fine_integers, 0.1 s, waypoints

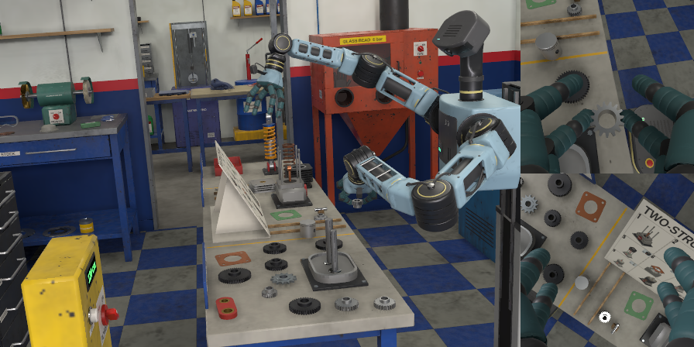R 641 -241 1221, 31 28 -91, 67 -74 0, 100, tips 19 -58 131, 19 58 131, -19 58 131, -19 -58 131. L 374 -18 989, -3 -77 -64, -100 5 0, 42, tips 19 29 131, 19 -29 131, -19 -20 130, -19 20 130. Base. Camera 571 1791 1517, 4 -97 -24, -100 -3 -7
64117,-24111,122149,-27322,-10581,-6010,9974,1856,-5813,13133,1857,5781,13127,-1857,5780,13128,-1857,-5779,13128,37436,-1807,98902,16539,-17339,7763,4204,1856,2921,13106,1857,-2903,13080,-1857,-1959,13032,-1857,1978,12997,0,0,0

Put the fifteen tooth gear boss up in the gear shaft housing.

64147,-24186,122121,-27294,-10549,-6042,9978,1856,-5826,13131,1857,5808,13121,-1857,5808,13121,-1857,-5807,13122,36485,-248,98808,16455,-17389,7647,4242,1856,2943,13108,1857,-2941,13081,-1857,-478,12487,-1857,518,12463,-23,51,7
